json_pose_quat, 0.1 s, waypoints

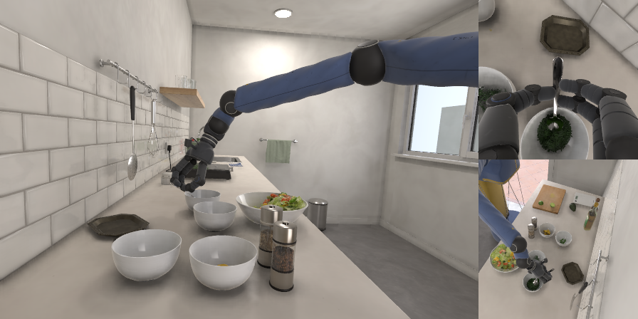R 849 -873 95, 44 28 -85, 65 -75 9, 2, tips 0 -15 158, 15 10 159, -15 9 160. Camera 729 -28 291, -8 -99 -10, -100 8 5
{"arm": {"position": [0.849, -0.873, 0.095], "rotation": [0.052, -0.897, -0.349, -0.265], "gripper": 0.002, "thumb": [0.000, -0.015, 0.158], "index": [0.015, 0.010, 0.159], "middle": [-0.015, 0.009, 0.160]}}

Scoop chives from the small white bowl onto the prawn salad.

{"arm": {"position": [0.849, -0.874, 0.095], "gripper": 0.000, "thumb": [0.000, -0.013, 0.157], "index": [0.015, 0.009, 0.159], "middle": [-0.015, 0.007, 0.158]}}
